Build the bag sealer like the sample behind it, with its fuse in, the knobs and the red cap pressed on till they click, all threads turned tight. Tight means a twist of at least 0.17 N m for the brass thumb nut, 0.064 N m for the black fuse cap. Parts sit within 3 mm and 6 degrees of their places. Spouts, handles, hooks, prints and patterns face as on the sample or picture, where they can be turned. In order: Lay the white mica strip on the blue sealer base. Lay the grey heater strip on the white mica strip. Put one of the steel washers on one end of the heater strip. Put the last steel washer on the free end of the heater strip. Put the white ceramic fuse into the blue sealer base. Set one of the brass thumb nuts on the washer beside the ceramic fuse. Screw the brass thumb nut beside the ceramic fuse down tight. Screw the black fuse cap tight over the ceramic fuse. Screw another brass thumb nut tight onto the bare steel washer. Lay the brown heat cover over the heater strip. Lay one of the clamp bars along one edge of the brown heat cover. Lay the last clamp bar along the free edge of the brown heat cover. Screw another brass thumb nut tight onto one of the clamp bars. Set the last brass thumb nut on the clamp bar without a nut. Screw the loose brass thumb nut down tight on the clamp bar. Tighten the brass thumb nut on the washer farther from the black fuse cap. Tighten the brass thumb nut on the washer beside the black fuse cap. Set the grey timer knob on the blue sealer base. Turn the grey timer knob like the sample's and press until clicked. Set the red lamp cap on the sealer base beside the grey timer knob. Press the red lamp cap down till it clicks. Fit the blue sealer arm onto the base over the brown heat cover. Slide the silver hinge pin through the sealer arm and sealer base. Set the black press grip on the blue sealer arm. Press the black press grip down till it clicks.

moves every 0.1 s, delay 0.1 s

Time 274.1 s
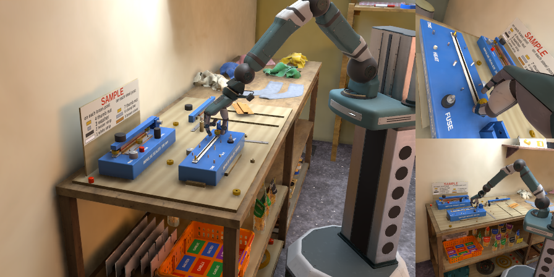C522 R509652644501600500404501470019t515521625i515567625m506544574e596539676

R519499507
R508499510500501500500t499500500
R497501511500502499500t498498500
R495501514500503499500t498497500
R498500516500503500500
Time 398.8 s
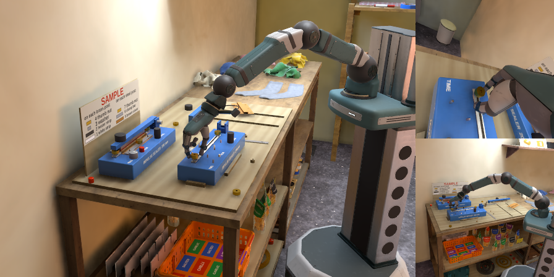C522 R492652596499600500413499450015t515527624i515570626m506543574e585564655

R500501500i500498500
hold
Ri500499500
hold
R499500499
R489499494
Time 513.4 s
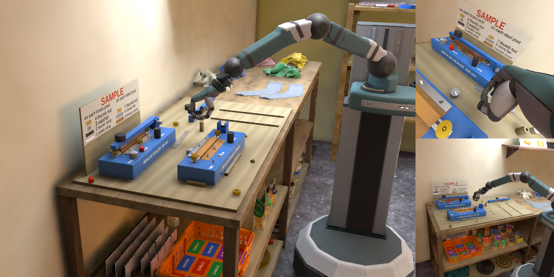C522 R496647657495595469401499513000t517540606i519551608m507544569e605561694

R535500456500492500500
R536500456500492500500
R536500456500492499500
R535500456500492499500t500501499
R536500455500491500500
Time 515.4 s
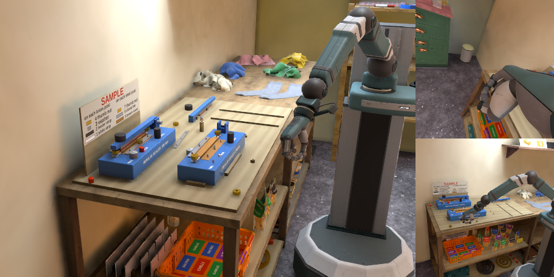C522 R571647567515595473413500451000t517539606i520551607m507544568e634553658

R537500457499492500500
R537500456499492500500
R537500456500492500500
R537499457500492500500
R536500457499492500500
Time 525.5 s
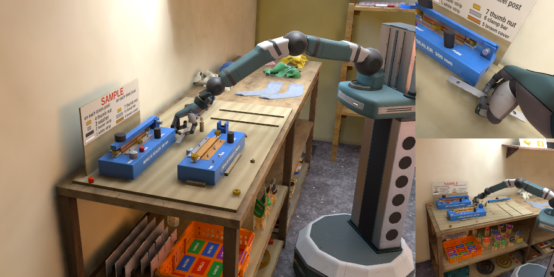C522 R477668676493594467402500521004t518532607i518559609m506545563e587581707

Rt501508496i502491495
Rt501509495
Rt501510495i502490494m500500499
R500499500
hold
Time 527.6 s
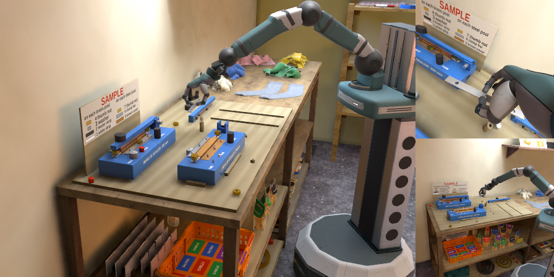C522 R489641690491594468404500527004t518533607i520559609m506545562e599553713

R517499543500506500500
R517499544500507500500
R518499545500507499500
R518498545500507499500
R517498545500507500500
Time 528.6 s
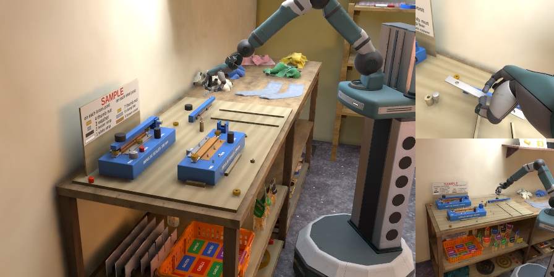C522 R507640735483594471414500552004t518533607i520559609m506545562e612538730

R518499545501508500500
R518499545501508500500
R518498544500508500500
R520498544500509500500
R522499543500508499500
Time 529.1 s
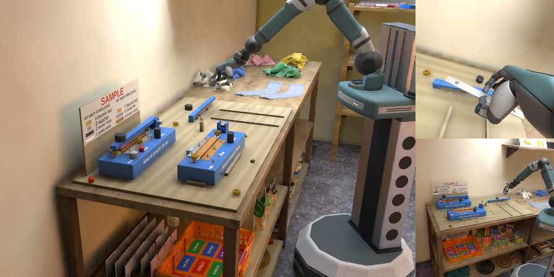C522 R516639758478594474423500564004t518533607i520559609m506545562e617535737

R524500542500508499500
R526500541500509500500
R528501539500509500500
R529500538500508500500
R529500539501508500500
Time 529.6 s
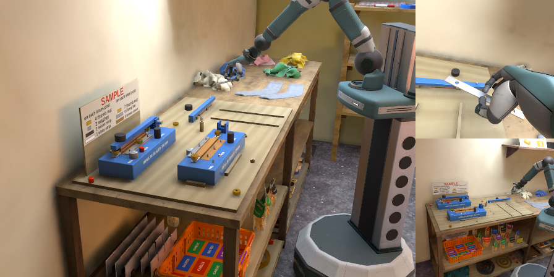C522 R529639779475594478434500575004t518533607i520559609m506545562e623532743

R529501539500509500500
R529501539500509500500t502510495
R530501538500509499500
R530500538500509500500
R530500538500509500500
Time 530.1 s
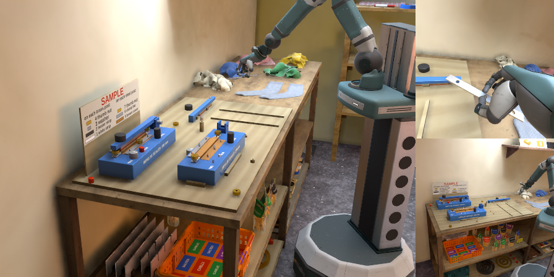C522 R544639799471594482448500585004t519532607i520559608m506545562e630530749

R529501538500509500500
R530501538500509500500
R530501538500509500500
R526500534500508500500
R522500528500506500500
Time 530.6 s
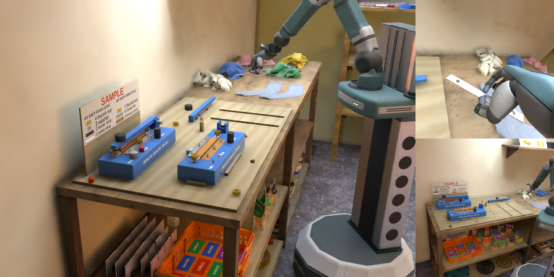C522 R559640818469594487463500593004t519532607i520559608m506545562e635530755

R514500517500504499500
hold
R502500502501500500500
hold
hold
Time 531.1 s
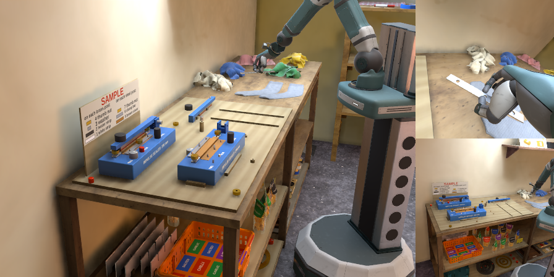C522 R563640824468594489467500594004t519532607i520558608m506545562e636530757

hold
hold
B500500502
B500500508
B500500518
B500500529
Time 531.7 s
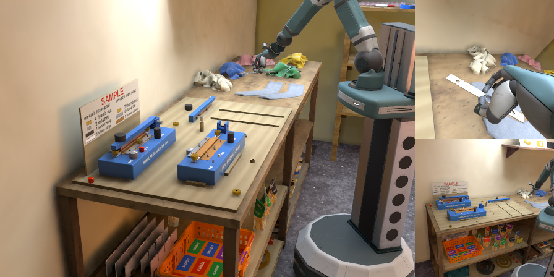C522 R562640822468594489466500594004t519532607i520559608m506545562e636530757

R499499499 B500500538
B500500546
B500500554
R500500499 B500500561
B500500568
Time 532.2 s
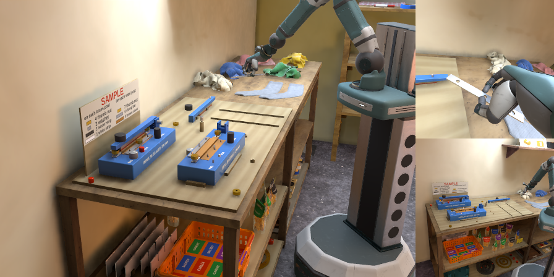C522 R548640801471594484451500587004t519532607i520559608m506545562e632530750

B500500573
B500500577
R500499500500500500500 B500500580
R500499499 B500500583
B500500583
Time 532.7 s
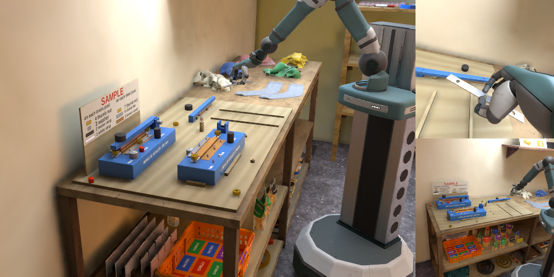C522 R533640761476594476429500570004t519532607i520558608m506545562e628530735

B500500583
R500500500 B500500581
B500500579
B500500575
B500500571
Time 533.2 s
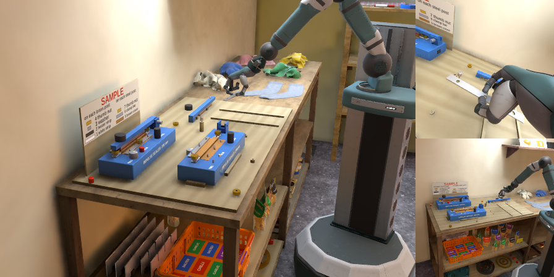C522 R529640715484594470411500546004t519532607i520558608m506545562e628530718

B500500565
B500500558
R500500501 B500500550
B500500542
B500500533
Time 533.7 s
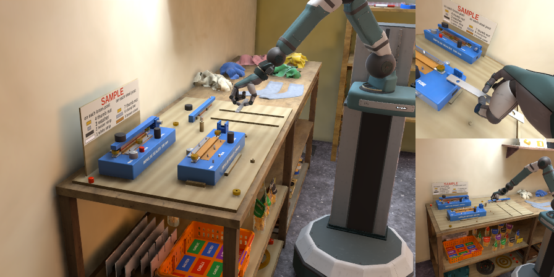C522 R535640682491594468403500525004t519532607i520558608m506545562e631530706

R500499500 B500500524
B500500514
R500499501
hold
hold
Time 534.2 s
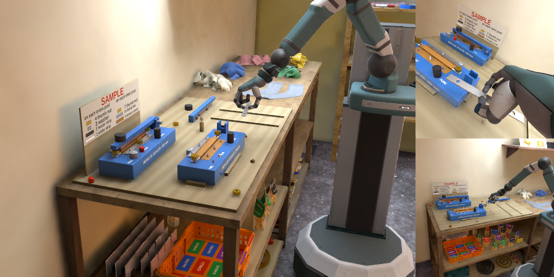C522 R538640673493594467402500519004t519532607i520558608m506545562e633530702

R500500500
hold
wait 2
B503500500
B511500500
B521500500
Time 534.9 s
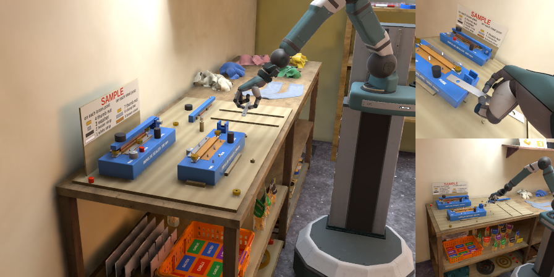C522 R538640673493594467402500520004t519532607i520558608m506545562e633530702

B531500501
B540500501
B548500501
B555500501
B560500501
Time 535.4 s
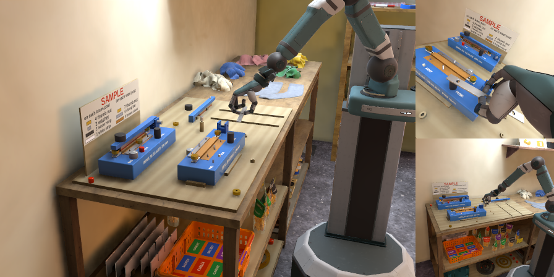C522 R532640654493594467402500519004t519532607i520558608m506545562e627530686

B565500501
B568500500
B571500500
B571500501
B570500501
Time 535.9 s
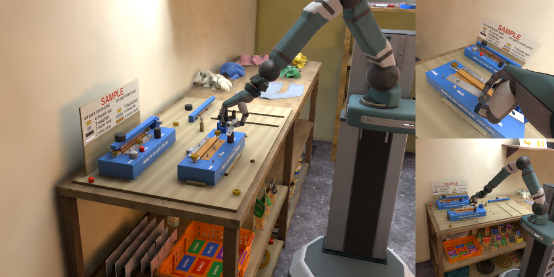C522 R521640620493594467402500519004t519532607i520558608m506545562e617530653

B566500501
B562500501
B557500501
B550500500
B543500500
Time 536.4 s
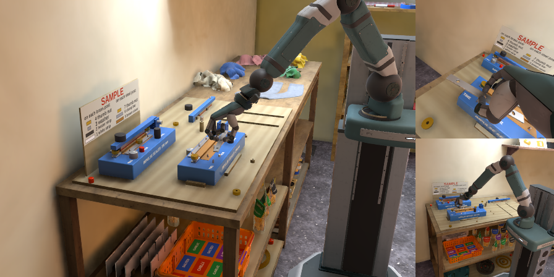C522 R511640588493594467402500519004t519532607i520558608m506545562e606530620

B534500500
B524500501
B515500500
hold
hold
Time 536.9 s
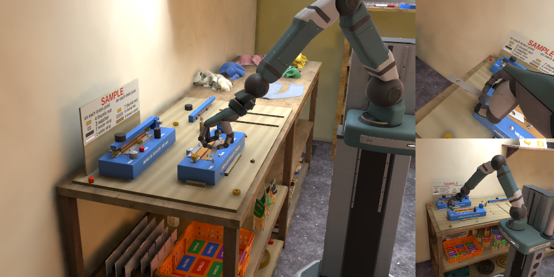C522 R506640574493594467402500519004t519532607i520558608m506545562e601530604

hold
hold
hold
R500504512501501500500
R500508527502503500500
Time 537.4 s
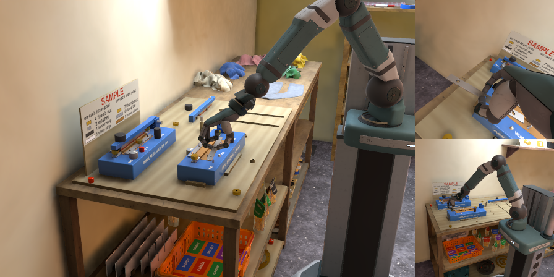C522 R506640575493594467402499519004t519532607i520558608m506545562e601530604

R501512538503504499500
R500513544504505499500
R500514547504505499500
R500515549504505499500
R500515549504505499500
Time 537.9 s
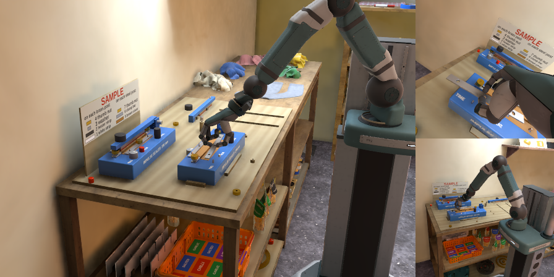C522 R507647596492596473404500527004t519532607i520558608m506545562e598531610

R500514547504505499500
R501512541503504499500
R501509531502503500500
R500505518502502500500
R500501508
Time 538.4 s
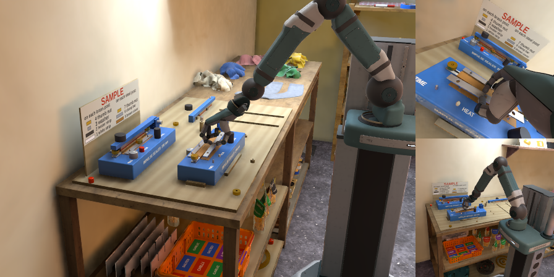C522 R507654616492597479406499534004t519532607i520558608m506545562e594534617

hold
hold
R500502501501500501500
R500505501501499502500
R501506500
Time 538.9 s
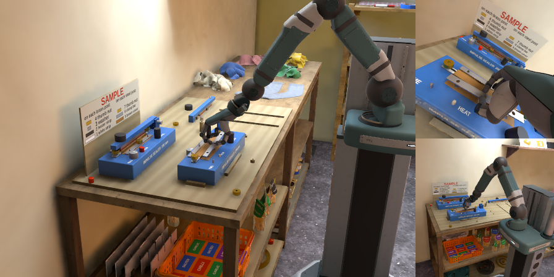C522 R507654617491598480406498534004t519532607i520558608m506545562e594534618

R501506500
hold
R500501500
hold
R500500500
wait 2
Rt501505498i500495497
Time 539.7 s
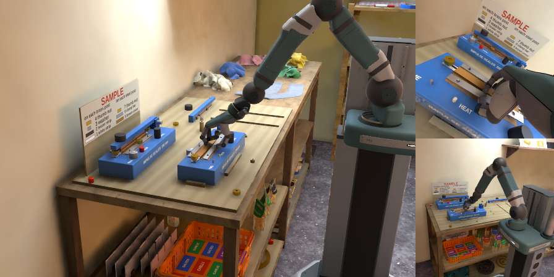C522 R507656617490598480406497533004t519532607i520558608m506545562e592536618

Rt499500500i500499500
Rt500498500i500502500
Rt500495500i500505500
Rt500497500i500506500m500499502
Rt499499500i499504500m500498507
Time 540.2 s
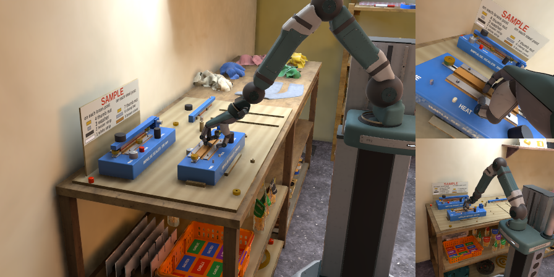C522 R507656617490598480406497533008t519530607i519560608m506545562e592535618

Rt499501499m500498507
Ri499500499m500499507
R500498500m500500505
R500495500m500501504
R500488500i499500500
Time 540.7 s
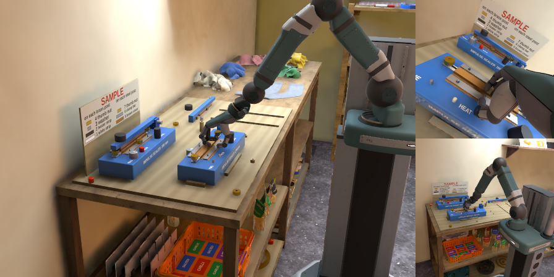C522 R507656617490598480406497533009t518529606i518564608m506543572e593535618

R501481500
R501478500
R500479500
R499484500
hold
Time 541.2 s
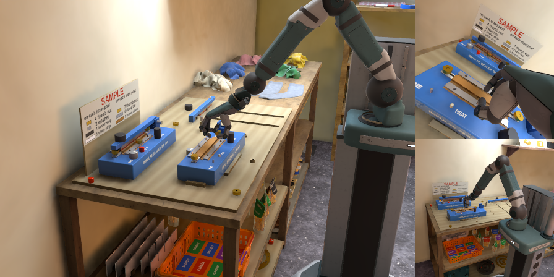C522 R507647617490598480406497533009t518529606i518564608m506544574e599531618

hold
hold
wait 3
Rt500497504i499504506
Rt500487514i497517515
Rt500473518i497531516
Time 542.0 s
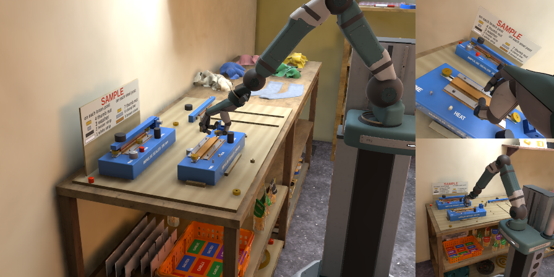C522 R507645617490598480406497533011t518529607i517565610m506544574e600530617

Rt499467512i500534508
Rt498472503i501522501
Rt497485498i501509498
Rt498494498
hold
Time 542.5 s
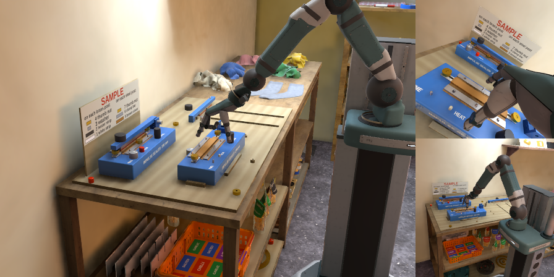C522 R507645617490598480406497533069t516490624i515604624m506544574e600530617

hold
hold
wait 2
R504500488502496500500t500504501i500499500
R508501476503491499500t500518501i500489500
R509502470504489499500
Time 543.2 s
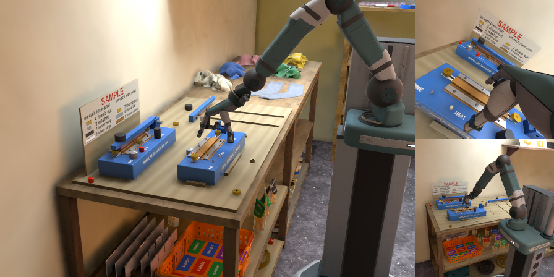C522 R507645616491598481405497531068t515489623i515600626m506544574e600530617

R509502468504489499500t500514501i500493499
R510502467503489499500t500514500i500491499
R510501466504488499500t500514500i500488500
R510501466504488499500t500512500i500488500
R510502466504488499500t500499500i500496500
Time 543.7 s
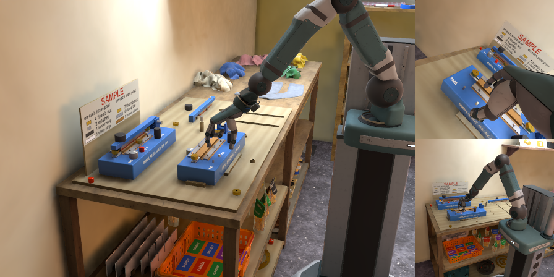C522 R512646600496599487401497510034t515514624i515583625m506544574e602529611

R510502467503488500500t500503500i500496500
R510502466503488500500t500502500i500495500
R510503467503488499500
R510505467504488499500t500502500
R510507467504488500500t501510498i501491498m500500498
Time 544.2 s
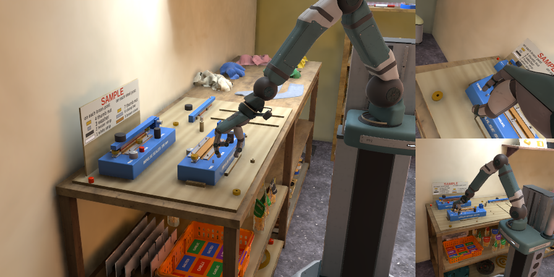C522 R518647583499600493401498488024t515520624i515573625m506544574e603529606

R510509468503488500500t500503500i500497500m500499500
R509514471503490500500t500508499i500492499m500500499
R508520475502491500500t499496501i499504501m500500501
R505525483501494500500
R503525492
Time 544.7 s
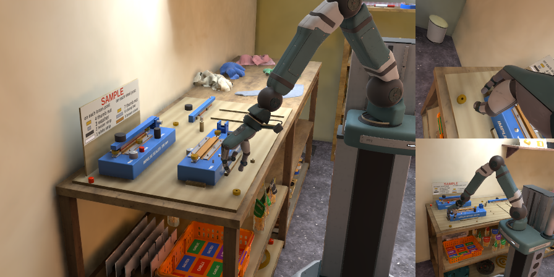C522 R522654569500600499405500469013t515527624i516567625m507544573e600532599

R501516497500499500500t500498500
hold
hold
hold
R501506495500499500500
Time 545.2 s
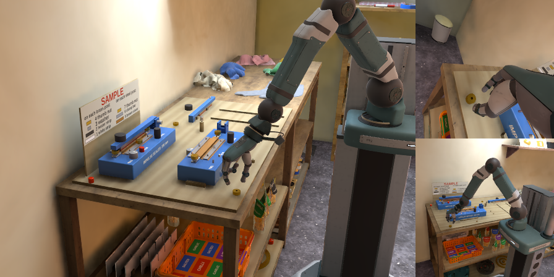C522 R523661566500600500406500466021t515522624i515572625m507544574e596535596

R503513491
R502516493500499500500
R501515498
R500511500
R500508500
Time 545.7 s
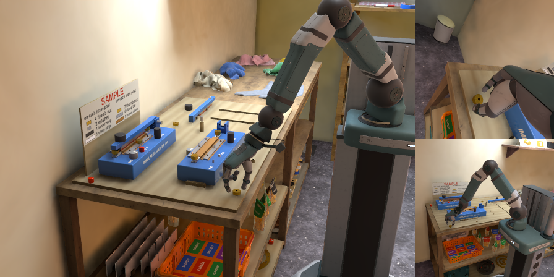C522 R524667564500600500406500465021t515522624i515572625m507544574e592539594

hold
hold
hold
Rt500506500i500495500
hold
Rt500505500i500494500
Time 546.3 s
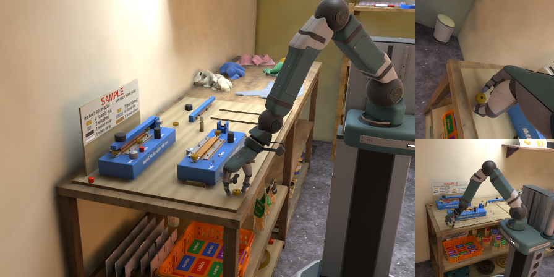C522 R524669564500600500406500465019t515523624i515571626m507544574e591540594

Rt500505500i500494500
Ri500494500
Rt500504500i500494500
Rt501504499i501495499
Rt501509497i502491496m500500497
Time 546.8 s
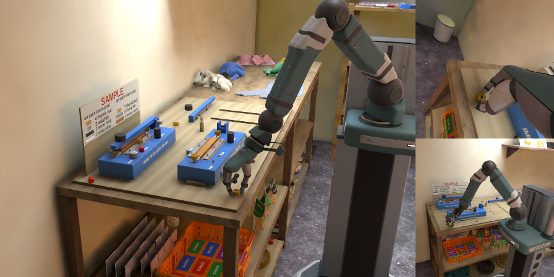C522 R524669564500600500406500465010t515529625i515564626m507544574e591540594

Rt501513496i502487495
Rm500500497
Rt501513496m500500497
Rm500500497
Rm500500497
